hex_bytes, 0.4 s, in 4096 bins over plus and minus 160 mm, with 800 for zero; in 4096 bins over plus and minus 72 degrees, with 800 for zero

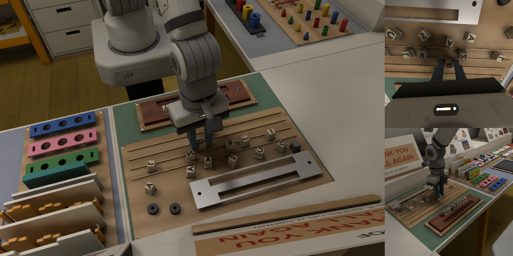R -14 520 413, 0 100 0, -92 0 -39, 26. Camera 1349, -5 75 66, 100 6 0

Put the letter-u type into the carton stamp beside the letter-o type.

807800806800800800FFF
